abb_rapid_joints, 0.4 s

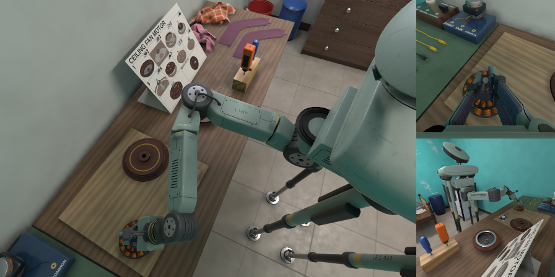R joints -8 98 -91 117 -131 84 90, 535 516 891, 57 48 -67, 65 -76 1, 11. Torso joints 610. Base. Camera 310 399 1602, 27 -38 -88, -82 -57 -1
MoveAbsJ [-8.2,98.3,-90.9,117.4,-131.5,83.6,89.9], vmax, fine, tool0;
g_MoveTo 10.6;
Set_torso [609.7];
Set_base [0.0,0.0,0.0];

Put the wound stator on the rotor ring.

MoveAbsJ [-1.8,102.1,-84.8,119.8,-124.8,83.9,86.3], vmax, fine, tool0;
g_MoveTo 0.0;
Set_torso [608.3];
Set_base [-0.1,0.0,0.0];
